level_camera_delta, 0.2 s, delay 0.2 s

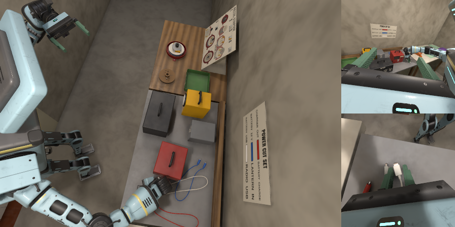R -44 1096 -26, -54 82 -16, -29 0 96, 26. L -329 621 565, 75 8 -65, -66 6 -75, 110. Base. Camera 1912, 10 92 38, 99 -11 0

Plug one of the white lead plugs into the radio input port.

R500503500501500500474 L500500500 B500500500
